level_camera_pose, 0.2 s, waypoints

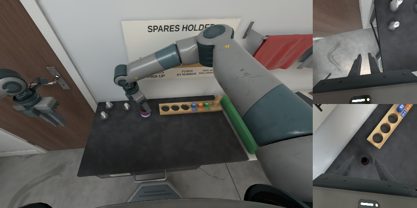R -67 544 442, 25 95 18, 57 0 -83, 80. L -470 511 303, 1 100 1, 100 -1 3, 26. Base. Head -4 50. Camera 1424, 0 77 64, 100 0 0
R483636361525595518557500417080 L383628326501600501600499503026 B500500500 E500500

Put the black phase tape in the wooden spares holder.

R483637361525595518557500418080
